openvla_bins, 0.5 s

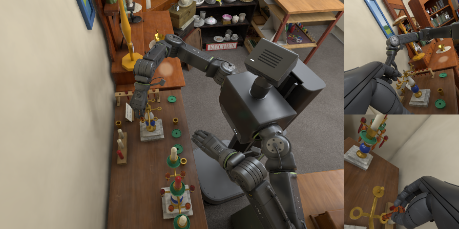R -133 -5 847, -6 59 81, -27 77 -58, 11, tips 12 26 104, 20 47 104, 5 54 105, -9 36 47, -18 35 43. L 129 101 687, -12 13 98, 67 75 -2, 81, tips 13 10 103, 18 -89 104, 3 -90 105, -11 -90 102, -24 -88 86. Base. Camera 951, 0 -58 -81

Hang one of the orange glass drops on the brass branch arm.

128 145 151 128 128 128 1 128 128 128 128 128 128 128 128 128 128 128 128 128 128 128 128 128 128 128 128 128 255 128 128 128 128 128 128 128 128 128 128 128 128 128 128 128 128 128 128
